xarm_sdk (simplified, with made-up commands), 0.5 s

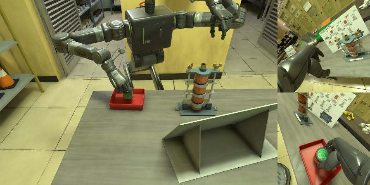R 412 -270 81, -7 25 -97, 96 26 0, 35, tips 15 12 125, 15 79 126, 6 45 63, -10 42 56, -22 41 51. L 474 191 321, 17 0 -99, -99 -2 -17, 33, tips 15 -14 124, 15 -80 125, 6 -43 74, -10 -40 66, -22 -39 59. Base. Camera 1150 -391 638, -77 19 -61, 29 95 -7
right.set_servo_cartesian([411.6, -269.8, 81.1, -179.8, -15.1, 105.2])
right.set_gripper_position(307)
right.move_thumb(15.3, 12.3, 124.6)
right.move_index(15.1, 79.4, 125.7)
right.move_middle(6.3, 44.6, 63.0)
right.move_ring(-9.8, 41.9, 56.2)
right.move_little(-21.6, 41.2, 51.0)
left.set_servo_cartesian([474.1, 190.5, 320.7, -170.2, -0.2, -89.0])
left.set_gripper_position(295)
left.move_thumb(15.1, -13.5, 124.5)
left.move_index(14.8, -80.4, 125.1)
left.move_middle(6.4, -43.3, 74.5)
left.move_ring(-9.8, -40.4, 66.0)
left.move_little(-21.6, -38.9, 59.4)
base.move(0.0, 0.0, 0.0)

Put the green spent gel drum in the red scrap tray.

right.set_servo_cartesian([410.4, -268.9, 46.6, -179.9, -15.1, 105.2])
right.set_gripper_position(175)
right.move_thumb(16.1, 25.2, 123.4)
right.move_index(16.2, 66.8, 124.4)
right.move_middle(6.3, 44.1, 63.6)
right.move_ring(-9.9, 42.1, 56.1)
right.move_little(-20.9, 40.4, 51.6)
left.set_servo_cartesian([473.9, 190.8, 320.9, -170.2, -0.3, -89.0])
left.set_gripper_position(296)
left.move_thumb(15.1, -13.4, 124.5)
left.move_index(14.8, -80.5, 125.1)
left.move_middle(6.4, -43.4, 74.8)
left.move_ring(-10.7, -40.4, 66.1)
left.move_little(-21.4, -38.9, 59.4)
